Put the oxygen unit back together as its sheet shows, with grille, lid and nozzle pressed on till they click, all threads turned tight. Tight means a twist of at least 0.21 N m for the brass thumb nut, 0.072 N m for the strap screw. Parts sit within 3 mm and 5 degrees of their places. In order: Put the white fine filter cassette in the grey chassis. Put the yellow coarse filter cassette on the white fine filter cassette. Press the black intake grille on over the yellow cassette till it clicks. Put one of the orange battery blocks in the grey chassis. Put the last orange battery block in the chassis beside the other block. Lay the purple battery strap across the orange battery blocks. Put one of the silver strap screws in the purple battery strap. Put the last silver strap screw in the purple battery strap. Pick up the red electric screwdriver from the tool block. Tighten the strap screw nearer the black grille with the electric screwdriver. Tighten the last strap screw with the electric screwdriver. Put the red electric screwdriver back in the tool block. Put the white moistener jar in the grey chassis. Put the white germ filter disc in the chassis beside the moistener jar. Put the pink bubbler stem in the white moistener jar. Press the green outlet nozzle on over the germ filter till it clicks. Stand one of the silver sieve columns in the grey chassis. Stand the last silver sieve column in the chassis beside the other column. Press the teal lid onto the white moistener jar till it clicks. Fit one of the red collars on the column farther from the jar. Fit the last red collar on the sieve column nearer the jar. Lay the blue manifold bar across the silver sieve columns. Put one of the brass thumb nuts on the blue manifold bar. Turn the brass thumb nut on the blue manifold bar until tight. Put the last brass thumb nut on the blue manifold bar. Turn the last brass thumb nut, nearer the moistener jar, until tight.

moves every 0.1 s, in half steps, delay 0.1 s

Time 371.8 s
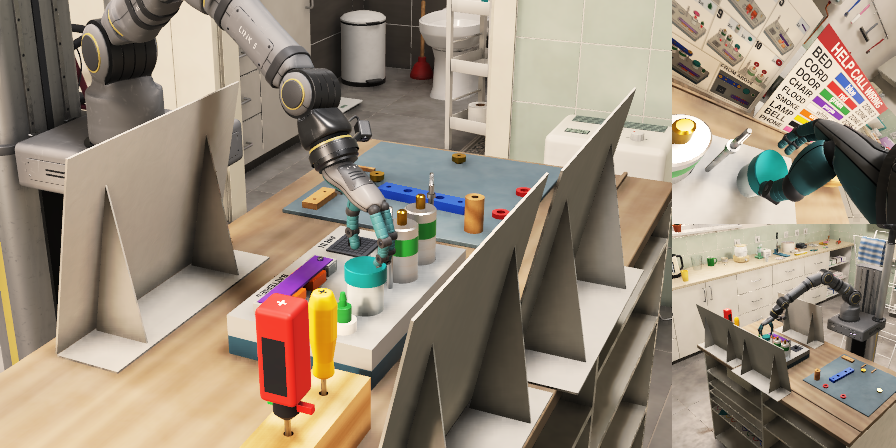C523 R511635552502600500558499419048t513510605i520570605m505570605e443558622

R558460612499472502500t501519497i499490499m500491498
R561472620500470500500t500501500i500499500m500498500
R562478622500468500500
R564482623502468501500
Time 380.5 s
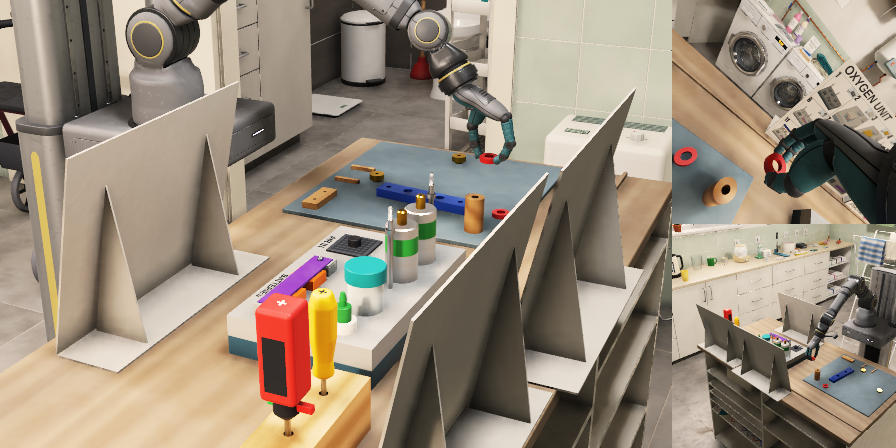C523 R558633634500600501583500444023t513521604i520556605m505556605e468554672

R433448384500526500500
R433450384500526500500e465486463
R431454384500528500500
R429460383500528500500
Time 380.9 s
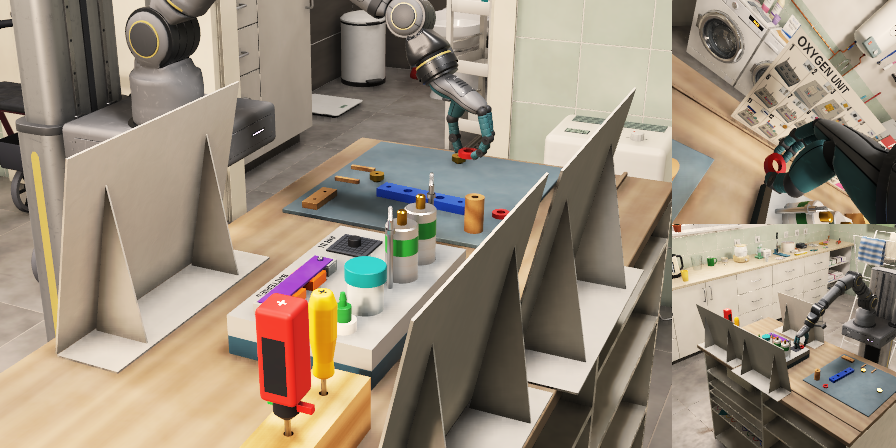C523 R548624615500600500574500433023t513521604i520556605m505556605e462550667

R427470384500528500500
R428482387500526500500
R438508405499522502500
R453530428499516502500t502515497m500492497
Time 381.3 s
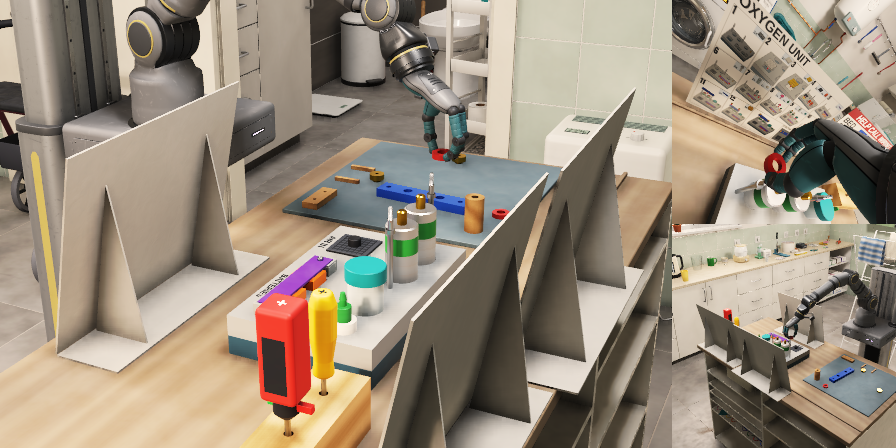C523 R536619597500600501563500422023t513521604i520556605m505556605e458550661

R471542459499510502500
R484540479
R494530493
R499520497
